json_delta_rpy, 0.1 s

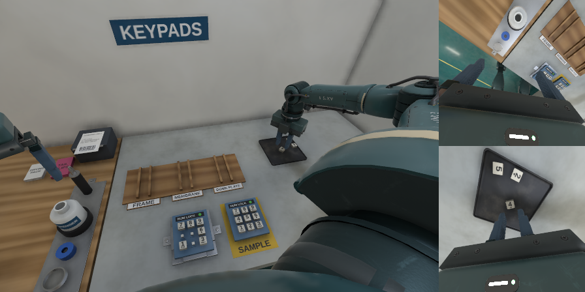R 380 -588 51, 0 0 -100, -98 -18 0, 26. L 452 94 273, 0 0 -100, 0 -100 0, 110. Base. Head -39 42. Camera 95 -52 541, 58 -46 -67, -62 -78 0

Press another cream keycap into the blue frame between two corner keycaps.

{"right": {"position": {"x": -0.2, "y": -1.9, "z": -1.0}, "rotation": {"roll": 0.1, "pitch": -0.4, "yaw": -0.2}}}
